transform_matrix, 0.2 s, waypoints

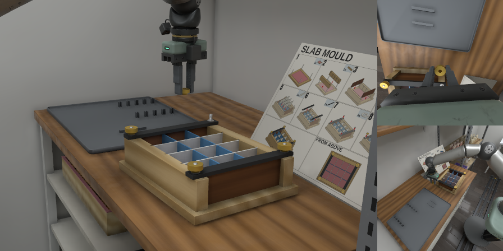R 678 147 151, 0 0 -100, 98 22 0, 27. Base. Camera 128 -878 400, 46 84 -29, 88 -48 2
matrix: -0.220 0.975 0.003 0.678 0.975 0.220 0.001 0.147 0.000 0.003 -1.000 0.151; gripper: 0.027
base: 0.000 0.000 0.000

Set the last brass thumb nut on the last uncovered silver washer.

matrix: -0.556 0.831 0.003 0.685 0.831 0.556 -0.006 0.117 -0.006 -0.001 -1.000 0.150; gripper: 0.000
